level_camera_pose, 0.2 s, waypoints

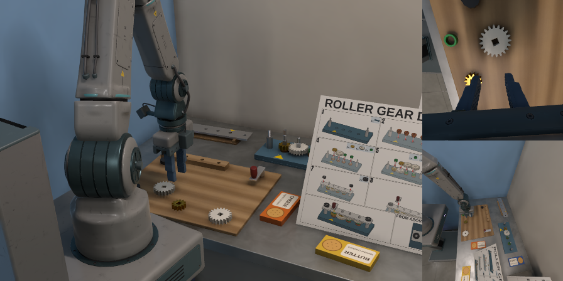R -116 684 1220, 1 100 0, 48 0 88, 36. Base. Camera 765, -2 44 90, 100 5 0
R471671555501600500548500588036 B500500500

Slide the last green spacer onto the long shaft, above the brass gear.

R459673551500600500548500588036
